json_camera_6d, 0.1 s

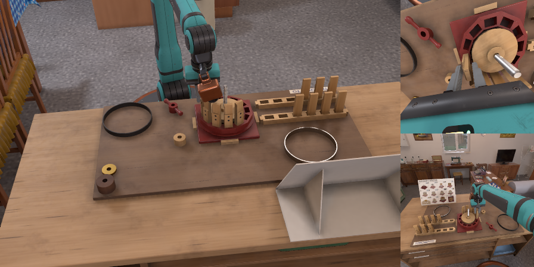R 11 -123 1521, 4 75 66, 100 -9 4, 24. Camera 1049, -4 -75 -66
{"arm": {"position": [0.011, -0.123, 1.521], "rotation": [-0.087, -0.657, 0.749, 0.995, -0.088, 0.039], "gripper": 0.024}}

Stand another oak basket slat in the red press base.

{"arm": {"position": [0.010, -0.135, 1.509], "rotation": [-0.087, -0.656, 0.749, 0.995, -0.088, 0.039], "gripper": 0.024}}
